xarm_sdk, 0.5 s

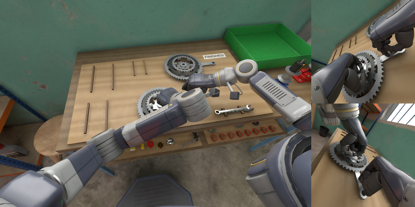R 458 -205 31, 5 35 -94, 37 87 34, 0, tips 21 44 81, 19 37 120, 6 44 74, -10 40 66, -23 39 60. L 412 -120 34, 7 2 -100, -96 -27 -7, 2, tips 18 -35 104, 18 -60 106, 7 -43 73, -10 -40 65, -21 -39 59. Base. Camera 101 -11 537, 55 -8 -83, -15 -99 0
right.set_servo_cartesian([457.5, -205.4, 31.0, 160.3, -5.1, 158.6])
right.set_gripper_position(0)
right.move_thumb(21.0, 43.8, 80.6)
right.move_index(19.2, 37.4, 119.8)
right.move_middle(6.2, 43.7, 74.3)
right.move_ring(-10.4, 40.2, 66.5)
right.move_little(-22.6, 39.0, 60.1)
left.set_servo_cartesian([411.8, -119.5, 34.5, -175.9, -0.1, -74.5])
left.set_gripper_position(19)
left.move_thumb(18.0, -34.7, 104.4)
left.move_index(18.5, -60.5, 106.2)
left.move_middle(6.6, -43.4, 73.5)
left.move_ring(-9.9, -40.3, 65.3)
left.move_little(-21.0, -39.0, 58.7)
base.move(0.0, 0.0, 0.0)

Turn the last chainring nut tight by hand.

right.set_servo_cartesian([457.3, -206.2, 20.0, 160.7, -5.1, 158.7])
right.move_thumb(21.0, 43.9, 80.7)
right.move_index(18.1, 41.9, 121.9)
right.move_middle(6.2, 43.7, 74.7)
right.move_ring(-10.4, 39.9, 66.5)
right.move_little(-22.3, 39.0, 60.4)
left.set_servo_cartesian([412.1, -119.5, 31.5, -176.0, 0.1, -74.5])
left.set_gripper_position(0)
left.move_thumb(17.8, -37.8, 104.5)
left.move_index(19.1, -55.1, 104.7)
left.move_middle(6.6, -43.5, 67.5)
left.move_ring(-9.9, -40.3, 60.7)
left.move_little(-20.3, -40.2, 54.8)
base.move(-0.1, -0.1, 0.0)
